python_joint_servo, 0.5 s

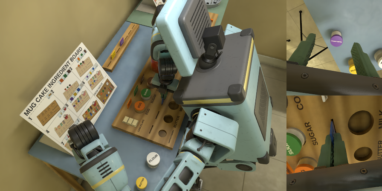R joints 136 5 -86 122 -76 87 28, 286 37 79, 0 0 -100, -100 1 0, 2. L joints 131 80 -74 111 100 -112 -3, 413 447 146, 0 0 -100, -59 -81 0, 64. Torso joints 322. Base. Camera 143 640 941, 22 -54 -81, -93 -37 -1
right.servo_j([2.378, 0.082, -1.499, 2.133, -1.328, 1.521, 0.497])
right.gripper.move(0.002)
left.servo_j([2.280, 1.403, -1.289, 1.939, 1.751, -1.955, -0.053])
left.gripper.move(0.064)
torso.move(0.322)
base.move(0.000, 0.000, 0.000)

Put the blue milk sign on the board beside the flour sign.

right.servo_j([2.360, 0.079, -1.523, 2.140, -1.357, 1.508, 0.503])
right.gripper.move(0.000)
